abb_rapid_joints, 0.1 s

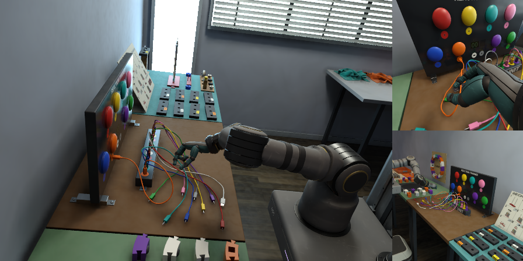R joints -12 76 -70 119 142 92 -57, 460 -216 144, 50 58 -64, 75 -66 0, 8, tips 13 25 104, 13 54 105, 5 36 62. Torso joints 589. Base. Camera 477 619 734, -6 -88 -48, -99 1 12
MoveAbsJ [-12.1,76.3,-69.7,119.4,141.9,92.1,-56.9], vmax, fine, tool0;
g_MoveTo 7.8;
Set_thumb [12.6,24.8,104.3];
Set_index [12.7,54.1,105.2];
Set_middle [5.1,36.3,62.5];
Set_torso [588.5];
Set_base [0.0,0.0,0.0];

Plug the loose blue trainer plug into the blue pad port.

MoveAbsJ [-4.0,77.2,-62.2,118.1,134.5,101.8,-73.5], vmax, fine, tool0;
g_MoveTo 8.3;
Set_thumb [12.7,24.1,104.7];
Set_index [12.5,54.7,104.9];
Set_middle [4.7,36.4,61.9];
